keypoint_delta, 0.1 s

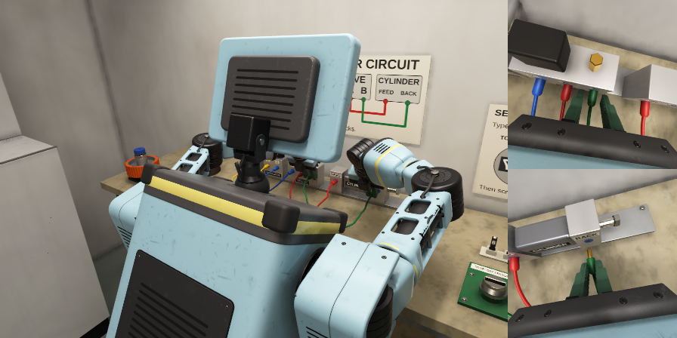R 360 569 1040, 31 86 40, 79 0 -61, 13. L 180 577 1228, 30 87 39, 79 0 -62, 30. Base. Camera 647, -3 40 92, 100 7 0

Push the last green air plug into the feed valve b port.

R508505509510500491490500507 L500500500 B500500500
